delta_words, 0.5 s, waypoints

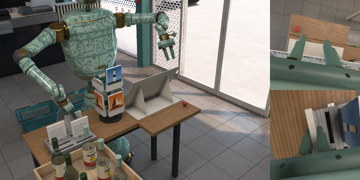R -400 881 1394, 30 93 23, 60 0 -80, 12. L 214 632 1681, 28 88 -38, -81 0 -59, 40. Base. Camera 1772, -2 46 89, 100 3 0

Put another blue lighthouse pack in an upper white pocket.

R up 44 away 1 tipaway 0 close 4 L right 0 B500500500
